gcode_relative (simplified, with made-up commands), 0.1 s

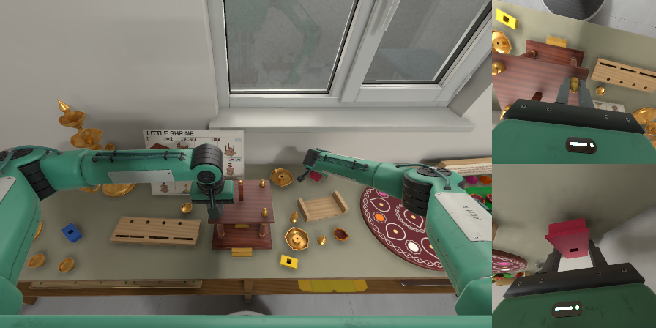R 773 -360 42, 43 -46 -77, 73 69 0, 53. L 452 90 222, 0 1 -100, -2 100 1, 18. Base. Head 0 47. Camera 136 0 770, 68 0 -73, 0 -100 0

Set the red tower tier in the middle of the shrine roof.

T1 G91 G1 X0.0 Y-0.1 Z-0.3 A0.0 B0.0 C0.0 S43.3
T2 G91 G1 X0.2 Y-0.1 Z-2.4 A0.0 B0.0 C0.0 S0.4
